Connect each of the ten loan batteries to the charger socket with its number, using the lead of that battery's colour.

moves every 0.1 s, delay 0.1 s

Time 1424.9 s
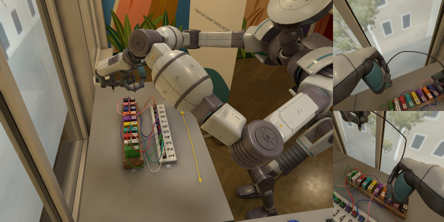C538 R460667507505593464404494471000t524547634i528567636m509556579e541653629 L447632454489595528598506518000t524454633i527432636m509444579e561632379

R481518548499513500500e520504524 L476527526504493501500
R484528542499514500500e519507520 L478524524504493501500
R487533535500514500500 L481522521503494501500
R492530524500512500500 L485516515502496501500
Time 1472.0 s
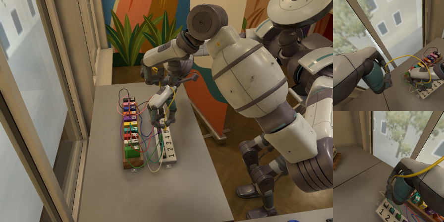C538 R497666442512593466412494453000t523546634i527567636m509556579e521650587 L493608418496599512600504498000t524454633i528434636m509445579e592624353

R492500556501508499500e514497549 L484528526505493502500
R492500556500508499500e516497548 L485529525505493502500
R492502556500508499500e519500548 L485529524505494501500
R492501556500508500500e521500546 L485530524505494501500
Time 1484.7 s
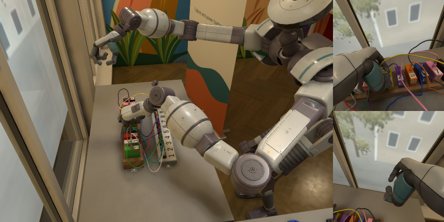C538 R425646524494593464400494501007t524539633i526578635m509554593e531638620 L458695475483593532595507532000t523453632i528434636m509444578e569669381

L499506501
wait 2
L499499500500501499500
L499491499
L499482494501500499500
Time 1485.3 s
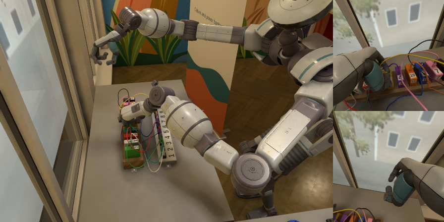C538 R425647525494593464400494501007t524539633i526578635m509554593e532638620 L457695475484593532595506531000t523453633i528434636m509444578e568668381

L501476488502500499500
L502478485502500499500e505488489
L501483486502500500500e505489490
L500492492
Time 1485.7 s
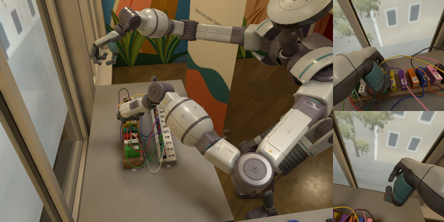C538 R425646525494593464400494501007t524539633i526578635m509554593e532637620 L458686471485593535595504532000t523453633i528434636m509444578e570664377

hold
L500502500
hold
L500500500
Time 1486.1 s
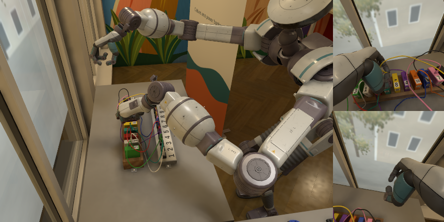C538 R424647525494593464400494501007t524539633i526578635m509554593e532638620 L458685469485592535595504531000t523453633i528434636m509444578e570664377

hold
hold
hold
hold
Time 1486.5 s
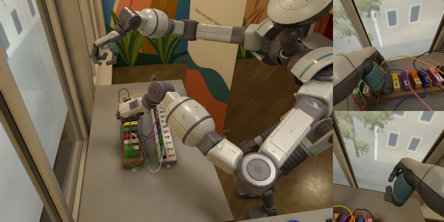C538 R424647525494593464400494501007t524539633i526578635m509554593e532638620 L458685469485592535595504531000t523453633i528434636m509444578e570663377

L500499500495500499500
L501499501489500498500
L501499502485500498500
L501500502483500498500
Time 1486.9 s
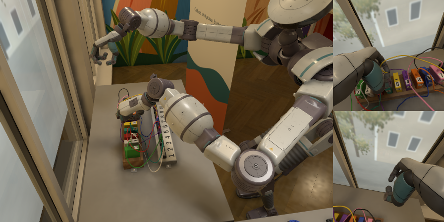C538 R425646524494593464400494501007t524539633i526578635m509554593e532637620 L458685469486596523595506531000t523453633i528434636m509444578e566660380

L500500502482500498500
L500500501482500498500e482482515
L501499501483500498500
L501499501484500498500
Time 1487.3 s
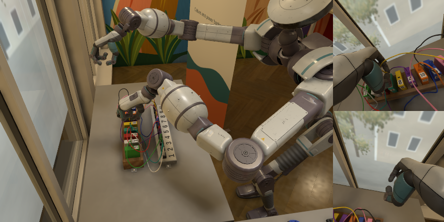C538 R424647525494593464400494501007t524539633i526578635m509554593e532637620 L458685468489599498595511529000t523453633i528434636m509444578e559654385

L501500501487500498500
L500501501490500498500
L500501500494500499500
hold
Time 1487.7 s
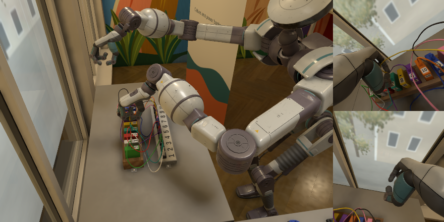C538 R424647525494593464400494501007t524539633i526578635m509554593e532638620 L459685468491598483596513527000t523453633i528434636m509444578e555651390

hold
hold
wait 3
L500501501
hold
